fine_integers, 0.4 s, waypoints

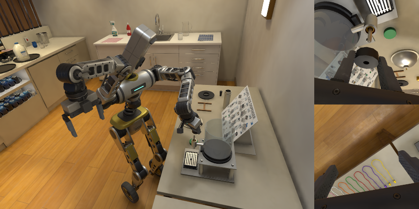R 345 -429 515, 0 0 -100, -10 100 0, 110. L 509 38 265, 5 44 -90, -99 13 0, 40. Base. Camera 933 -606 941, -62 56 -55, 71 70 -8
34525,-42945,51512,-1516,31371,-27,11000,50925,3831,26450,-18294,20792,4263,4005,0,0,0

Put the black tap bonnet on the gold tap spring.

34519,-42942,51509,-1363,31388,-26,11000,50945,3429,26165,-18298,20791,4248,3006,-18,-1,0
